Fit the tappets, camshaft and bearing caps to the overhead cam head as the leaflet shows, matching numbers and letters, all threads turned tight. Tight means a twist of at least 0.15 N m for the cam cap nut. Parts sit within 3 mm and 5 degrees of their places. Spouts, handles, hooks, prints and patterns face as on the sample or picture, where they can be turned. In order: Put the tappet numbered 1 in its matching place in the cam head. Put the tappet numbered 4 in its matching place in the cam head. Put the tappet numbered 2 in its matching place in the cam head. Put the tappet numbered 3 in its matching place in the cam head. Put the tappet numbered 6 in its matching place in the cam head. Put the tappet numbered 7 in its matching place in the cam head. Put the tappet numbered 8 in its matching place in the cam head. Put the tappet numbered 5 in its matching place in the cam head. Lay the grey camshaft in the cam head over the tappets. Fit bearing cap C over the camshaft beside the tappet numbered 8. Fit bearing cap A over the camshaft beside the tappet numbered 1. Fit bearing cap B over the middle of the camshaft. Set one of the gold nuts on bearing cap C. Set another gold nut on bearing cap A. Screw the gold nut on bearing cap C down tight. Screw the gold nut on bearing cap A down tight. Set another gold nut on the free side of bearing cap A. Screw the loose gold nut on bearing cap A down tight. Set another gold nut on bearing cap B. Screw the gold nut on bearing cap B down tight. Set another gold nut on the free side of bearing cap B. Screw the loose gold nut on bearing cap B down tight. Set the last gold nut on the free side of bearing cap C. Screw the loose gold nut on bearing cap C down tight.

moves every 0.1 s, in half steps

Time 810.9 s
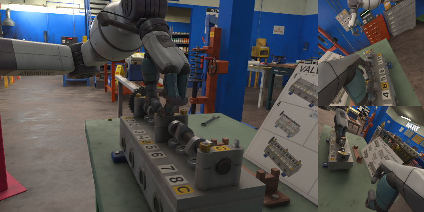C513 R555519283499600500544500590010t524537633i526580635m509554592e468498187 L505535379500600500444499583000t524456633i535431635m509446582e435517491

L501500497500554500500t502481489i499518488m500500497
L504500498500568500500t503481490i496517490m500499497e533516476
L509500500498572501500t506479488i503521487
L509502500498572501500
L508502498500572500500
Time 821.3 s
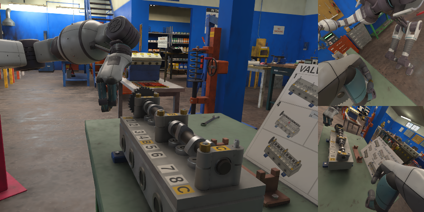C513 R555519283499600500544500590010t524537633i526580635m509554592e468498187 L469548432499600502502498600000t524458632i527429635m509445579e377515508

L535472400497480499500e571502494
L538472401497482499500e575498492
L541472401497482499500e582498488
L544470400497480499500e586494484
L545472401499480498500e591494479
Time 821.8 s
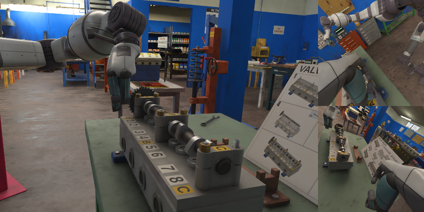C513 R555519283499600500544500590010t524537633i526580635m509554592e468498187 L480540406498600501484499599000t524458632i527429635m509445579e399514506

L549470404498480496500e592488474
L552474407499480498500e595488470
L555472407499480498500e597484465
L558472408499482498500e595478461
L560472409498482496500e592476456
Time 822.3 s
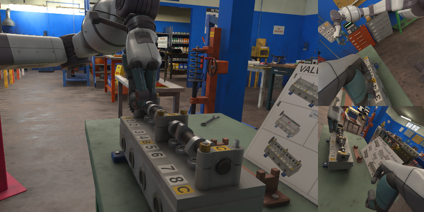C513 R555519283499600500544500590010t524537633i526580635m509554592e468498187 L494533382499600501467499594000t524458632i527429635m509445579e425509496

L561470411499480498500e593474449
L565470413499480498500e590470443
L566472415499480498500e585466439
L569472416498480496500e580470437
L570474418498480496500e575466433
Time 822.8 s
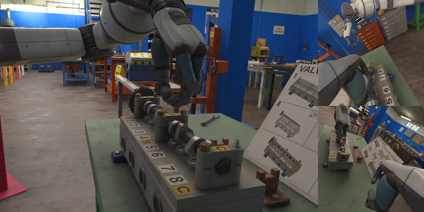C513 R555519283499600500544500590010t524537633i526580635m509554592e468498187 L511525359499600501450499587000t524458632i527429635m509445579e449501481

L573476420499480498500
L576480421499482498500
L575498424499488498500
L572516430501492497500e556496432
L551532455e536508456
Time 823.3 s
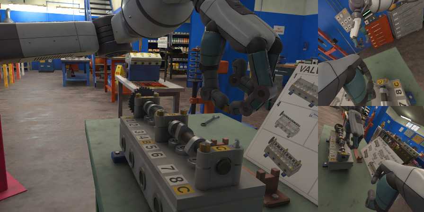C513 R555519283499600500544500590010t524537633i526580635m509554592e468498187 L530524340498600501440498580000t524458632i527429635m509445579e467495462

L525538478e513516486
L507526496t501496499i501506497
hold
hold
hold
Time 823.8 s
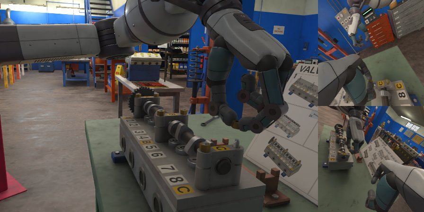C513 R555519283500600500544500590010t524537633i526580635m509554592e468498187 L532528339500600501440499580001t525458633i527430635m509445579e469497460

hold
L502500499
hold
hold
L500510500497500499500
L503518501
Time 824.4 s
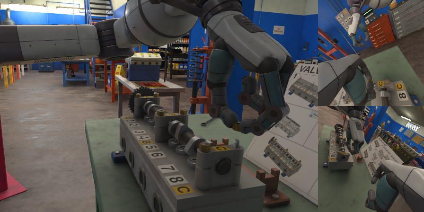C513 R555519283499600500544500590010t524537633i526580635m509554592e468498187 L532530338500600500440500580001t525458633i527430635m509445579e469498460

L502518504
L501512502
L500508500
L499506498
hold
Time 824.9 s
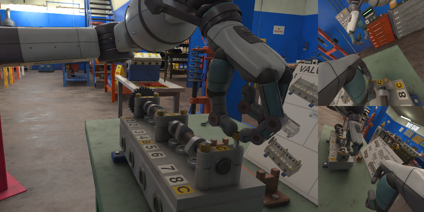C513 R555519283499600500544500590010t524537633i526580635m509554592e468498187 L532532338500600500440500580001t525458633i527430635m509445579e468501460

L500504500
L500504500
L500506500
hold
hold
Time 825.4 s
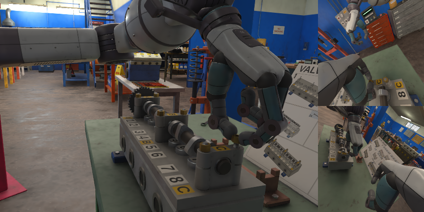C513 R555519283499600500544500590010t524537633i526580635m509554592e468498187 L532533338500600500440500580001t525458633i527430635m509445579e468501460

hold
Lt500498500i501503499
L500502500t500500499i500501500
Lt500501500i500499500
L501502502
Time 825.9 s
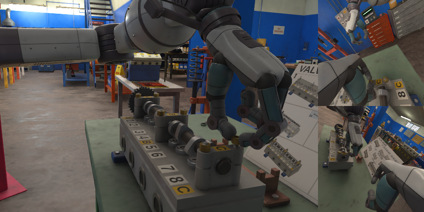C513 R555519283499600500544500590010t524537633i526580635m509554592e468498187 L532534338500600500440500580003t525460633i527429635m509445579e468501460

L508502507t500501500i500499500
L514504513i500499500
L512504510t500501500i500499500
hold
Lt500499500i499497500m500501504
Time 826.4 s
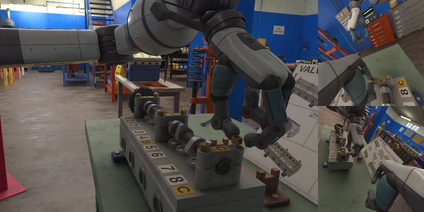C513 R555519283499600500544500590010t524537633i526580635m509554592e468498187 L534534340500600499440500580004t525461633i527428635m509445579e468502461

Lm500501508
Lm500502509
Lt499499500m500500508
Lm500499506
hold
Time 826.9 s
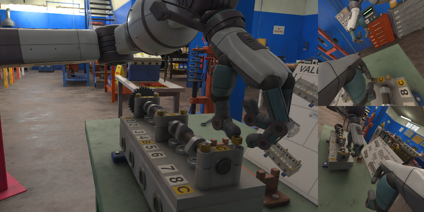C513 R555519283499600500544500590010t524537633i526580635m509554592e468498187 L534534340500600500440500580003t524459633i527425635m509446591e468502461

L498500501
L495498507502500499500
L490498510m500500501
L476500497e493488508
L468502478501500502500e500488500
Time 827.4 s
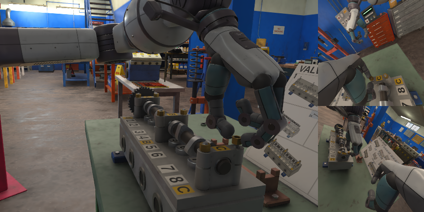C513 R556519283499600500544500590010t524537633i526580635m509554592e468498187 L531534340500600500440500580005t524459633i526421636m509445593e467501462

L481500469501500502500
L506500472
L527500495
L534502518
L520502530t498496499
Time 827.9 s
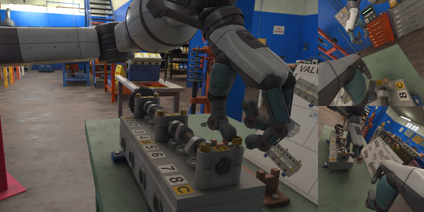C513 R555519283500600500544500590010t524537633i526580635m509554592e468498187 L534534339500600501440499580006t525462634i526425635m509445593e469501459

L497502529
L473502505
L466500482
L480500467e510490485
L505500470t500501500e516492478
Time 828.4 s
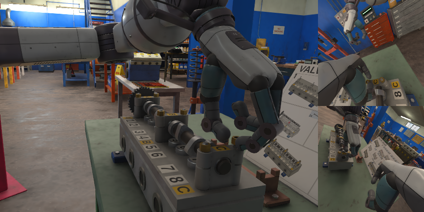C513 R555519283499600500544500590010t524537633i526580635m509554592e468498187 L530534337500600501440499580003t524458633i526424635m509445593e468501460

L527500495e510500485
L535502520e500502500
L521502532t498496499
L499502528t497495498
L473502505t499498499
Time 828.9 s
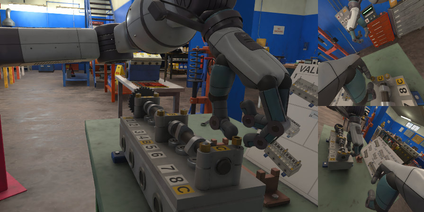C513 R556519283499600500544500590010t524537633i526580635m509554592e468498187 L533534341500600500440499580003t524459633i526424635m509445593e468501461

L466498482
L481500469
L506500472
L527500495
L534500518
